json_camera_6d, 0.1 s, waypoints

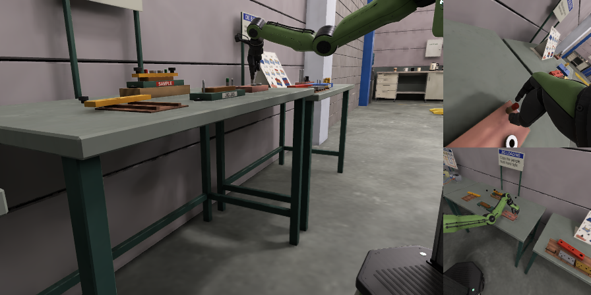R 142 -327 1402, 3 97 23, 7 -23 97, 17, tips 15 25 124, 15 70 126, 6 43 75, -10 40 66. Base. Camera 944, -2 -97 -24
{"arm": {"position": [0.142, -0.327, 1.402], "rotation": [-0.997, 0.014, 0.072, 0.067, -0.234, 0.970], "gripper": 0.017, "thumb": [0.015, 0.025, 0.124], "index": [0.015, 0.070, 0.126], "middle": [0.006, 0.043, 0.075], "ring": [-0.010, 0.040, 0.066]}, "base": [0.000, 0.000, 0.000]}

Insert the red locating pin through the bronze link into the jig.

{"arm": {"position": [0.142, -0.327, 1.402], "rotation": [-0.997, 0.014, 0.071, 0.066, -0.233, 0.970], "gripper": 0.014, "thumb": [0.015, 0.028, 0.125], "index": [0.015, 0.065, 0.126], "middle": [0.006, 0.043, 0.075], "ring": [-0.010, 0.040, 0.065]}, "base": [0.000, 0.000, 0.000]}
